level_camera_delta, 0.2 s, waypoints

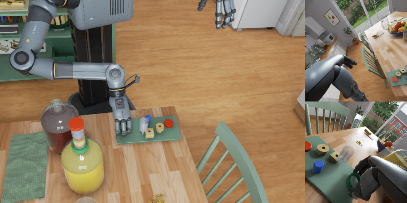R -33 891 681, 0 100 1, 26 1 -97, 44, tips 17 15 123, 26 74 124, 6 76 124, -15 69 121. L 243 466 846, 0 100 0, -49 0 87, 96, tips 17 13 122, 29 -106 123, 6 -107 125, -18 -107 121. Camera 939, 7 73 68, 100 -9 0

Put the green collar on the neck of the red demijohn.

R486455496500500500485t501513498i499492499m500493499r500500500 L500500500
